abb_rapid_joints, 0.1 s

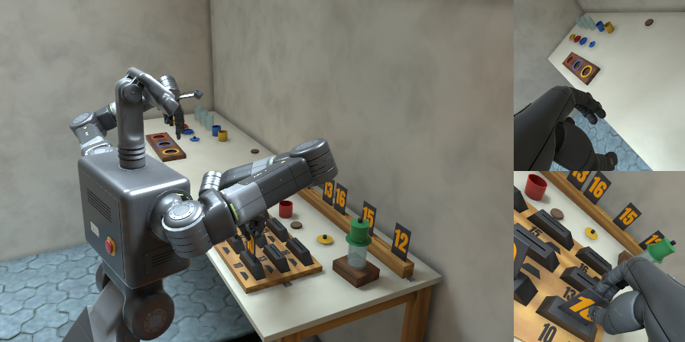R joints 111 14 -111 137 -118 97 -43, 332 -49 128, 5 -3 -100, 97 -23 6, 0, tips 15 39 124, 24 53 125, 6 53 125, -10 43 56, -22 42 51. L joints 105 80 -77 108 62 -105 72, 425 500 290, 0 0 -100, -57 -82 0, 49, tips 15 -15 125, 24 -79 126, 6 -78 125, -10 -40 66, -21 -39 60. Torso joints 267. Base. Camera -403 -976 850, 58 71 -40, 77 -64 -1
T_ROB_R: MoveAbsJ [111.3,14.4,-110.6,137.4,-117.6,96.5,-43.1], vmax, fine, tool0;
T_ROB_R: g_MoveTo 0.0;
T_ROB_R: Set_thumb [15.0,39.0,124.0];
T_ROB_R: Set_index [23.8,53.3,124.9];
T_ROB_R: Set_middle [6.0,52.7,125.4];
T_ROB_R: Set_ring [-10.4,42.6,56.0];
T_ROB_R: Set_little [-22.0,41.6,50.7];
T_ROB_L: MoveAbsJ [105.3,80.0,-76.8,107.6,61.6,-105.1,72.1], vmax, fine, tool0;
T_ROB_L: g_MoveTo 48.5;
T_ROB_L: Set_thumb [15.0,-15.0,124.5];
T_ROB_L: Set_index [23.9,-78.8,125.7];
T_ROB_L: Set_middle [6.3,-78.2,125.2];
T_ROB_L: Set_ring [-10.0,-40.1,66.3];
T_ROB_L: Set_little [-21.1,-39.3,59.6];
Set_torso [267.3];
Set_base [0.0,0.0,0.0];

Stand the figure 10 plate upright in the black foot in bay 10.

T_ROB_R: MoveAbsJ [111.1,14.3,-110.9,137.5,-117.9,96.5,-42.9], vmax, fine, tool0;
T_ROB_R: Set_thumb [14.9,41.5,123.4];
T_ROB_R: Set_index [23.3,51.7,124.9];
T_ROB_R: Set_middle [6.0,51.1,124.9];
T_ROB_R: Set_ring [-10.6,42.8,55.8];
T_ROB_R: Set_little [-21.6,41.6,50.6];
T_ROB_L: Set_thumb [15.2,-14.5,124.5];
T_ROB_L: Set_index [23.9,-78.4,125.7];
T_ROB_L: Set_middle [6.2,-77.5,125.2];
T_ROB_L: Set_ring [-10.2,-40.4,65.6];
T_ROB_L: Set_little [-20.8,-39.3,59.6];
Set_base [0.2,0.1,0.0];
